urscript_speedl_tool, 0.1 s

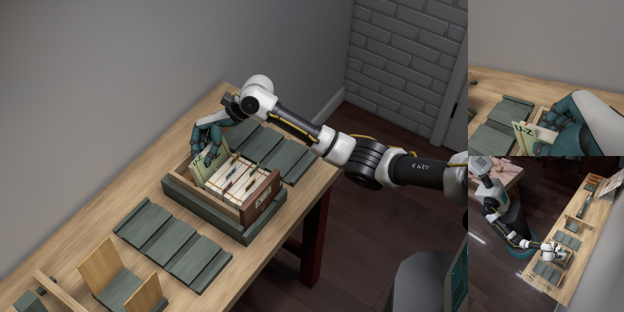R -143 1099 894, -26 74 -62, -84 14 52, 14, tips 16 31 124, 21 61 126, 4 59 125, -12 57 122, -27 57 109. Base. Camera 2123, -4 78 63, 100 6 0

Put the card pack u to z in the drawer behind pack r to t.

speedl(in_tool([-0.032, -0.002, 0.030, -0.05, 0.14, -0.01]), a=5)
rq_move(255)
set_thumb([0.000, 0.000, 0.000])
set_index([0.000, 0.000, 0.000])
set_middle([0.000, 0.000, 0.000])
set_ring([0.000, 0.000, 0.000])
set_little([0.000, 0.000, 0.000])
set_base([0.000, 0.000, 0.00])
